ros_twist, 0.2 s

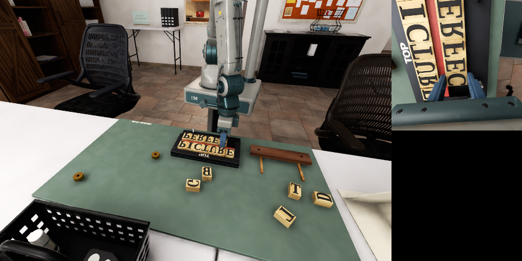R 383 151 50, 0 0 -100, -99 -16 0, 41. Base. Camera 927 263 476, -75 -32 -57, -40 92 1

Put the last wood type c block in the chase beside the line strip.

twist: {linear: {x: 0.000, y: 0.000, z: 0.000}, angular: {x: 0.00, y: 0.00, z: 0.00}}
gripper: {position: 0.041}
cmd_vel: {linear: {x: 0.000, y: 0.000}, angular: {z: 0.00}}
